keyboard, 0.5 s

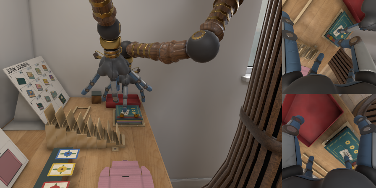R -73 364 1028, -2 99 14, 12 14 -98, 195, tips 0 -109 179, 109 0 178, 0 109 179, -109 0 178. L -90 259 806, 7 94 34, -7 -33 94, 60, tips 0 40 179, 139 0 163, -1 -40 179, -143 0 160. Base. Camera 434, 2 30 95, 100 -6 0

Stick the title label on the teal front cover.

R> r4 L> a1 f1 index 2 0 -2
